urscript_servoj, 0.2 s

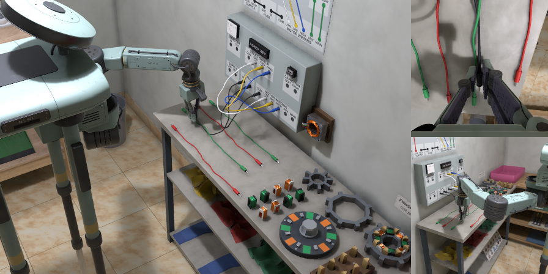R joints -76 97 84 117 -97 -89 -134, 654 125 49, 7 -1 -100, -100 -4 -7, 10. Torso joints 609. Base. Camera -186 -1264 1223, 42 66 -62, 85 -53 1
servoj([-1.3317, 1.6948, 1.4662, 2.0425, -1.6914, -1.5496, -2.3321])
rq_move(234)
set_torso([0.609])
set_base([0.000, 0.000, 0.0000])

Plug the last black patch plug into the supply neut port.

servoj([-1.3020, 1.6957, 1.4123, 1.9609, -1.7284, -1.5943, -2.0531])
rq_move(255)
set_base([0.000, 0.000, -0.0001])
